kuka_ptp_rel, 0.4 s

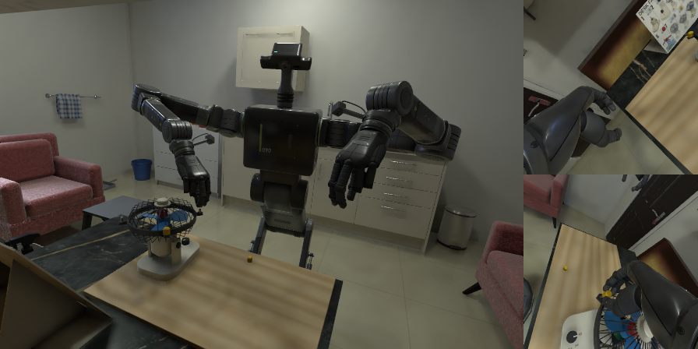R joints 120 56 -123 121 95 -34 5, 421 -140 959, 2 5 -100, 55 83 5, 7, tips 15 34 124, 24 56 125, 6 56 125, -10 43 56, -22 42 51. L joints 99 57 -76 96 86 -73 16, 539 258 1082, 0 -1 -100, -91 42 0, 36, tips 15 -21 125, 23 -72 125, 6 -72 126, -10 -40 66, -21 -39 59. Torso joints 272. Base. Camera 1086 239 1267, -92 -27 -28, -30 95 6

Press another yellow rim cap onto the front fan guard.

R: PTP_REL {A1 -1.30, A2 0.16, A3 -0.45, A4 -0.05, A5 -1.64, A6 1.43, A7 0.34}
R: GRIP(0.0)
R: SET_thumb({thumb_x -1.0, thumb_y -0.3, thumb_z 0.2})
L: PTP_REL {A1 0.00, A2 -0.04, A3 -0.01, A4 -0.05, A5 -0.01, A6 0.00, A7 -0.01}
L: GRIP(35.9)
